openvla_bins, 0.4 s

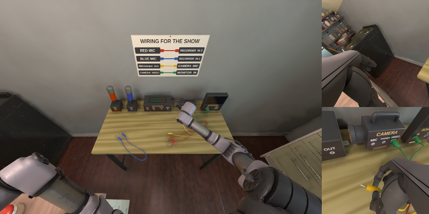R 141 107 847, -43 66 61, 65 -24 72, 0, tips 14 35 107, 22 55 109, 5 45 63, -12 43 56, -28 40 51. L -448 254 401, -3 59 81, 92 34 -21, 96, tips 15 12 123, 26 -105 124, 5 -106 125, -16 -106 122, -40 -102 103. Base. Head -46 49. Camera 780, 0 -66 -75

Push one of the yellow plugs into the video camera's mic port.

141 120 130 110 154 176 0 128 128 128 128 128 128 128 128 128 128 128 128 128 128 128 128 128 128 128 128 128 255 128 128 128 128 128 128 128 128 128 128 128 128 128 128 128 128 128 128 128 128
